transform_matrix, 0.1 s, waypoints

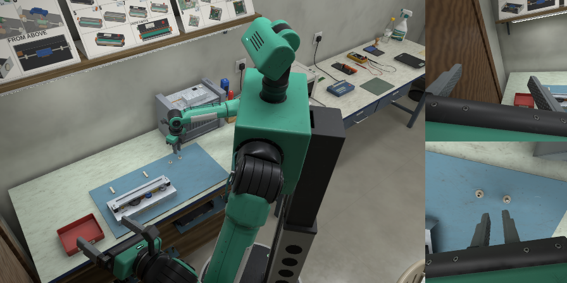R 472 -380 91, 0 0 -100, -38 -93 0, 20. L 397 464 623, 89 -45 -7, -44 -82 -38, 110. Base. Camera 101 849 1278, 11 -74 -66, -99 -17 2
right matrix: 0.926 -0.377 0.005 0.472 -0.377 -0.926 0.000 -0.380 0.004 -0.002 -1.000 0.091; gripper: 0.020
left matrix: -0.111 -0.439 0.891 0.397 -0.367 -0.816 -0.448 0.464 0.924 -0.376 -0.071 0.623; gripper: 0.110
base: 0.000 0.000 0.000

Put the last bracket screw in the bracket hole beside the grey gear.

right matrix: 0.924 -0.383 0.006 0.461 -0.383 -0.924 -0.002 -0.403 0.006 0.000 -1.000 0.055
left matrix: -0.111 -0.439 0.892 0.397 -0.367 -0.816 -0.447 0.465 0.924 -0.377 -0.070 0.623
